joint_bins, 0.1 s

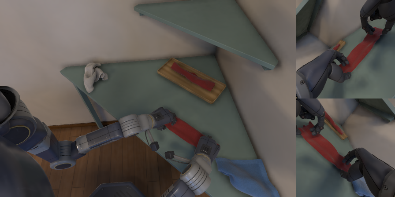R joints 79 -9 -73 110 9 -56 -26, 494 -169 41, 30 0 -95, 93 22 29, 26, tips 15 26 124, 24 67 125, 6 68 125, -10 40 66, -22 39 60. L joints -5 7 -29 102 -18 -59 20, 488 9 38, 29 0 -96, -92 29 -28, 26, tips 15 -26 124, 23 -67 125, 6 -68 125, -10 -40 66, -22 -39 59. Torso joints 553. Base. Camera 163 -210 776, 41 42 -81, 67 -74 -5

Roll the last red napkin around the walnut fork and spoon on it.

115 156 122 127 131 120 160 71 128 128 128 128 128 128 128 128 128 128 128 128 128 128 128 128 133 129 128 135 119 126 69 128 128 128 128 128 128 128 128 128 128 128 128 128 128 128 128 128 128 128
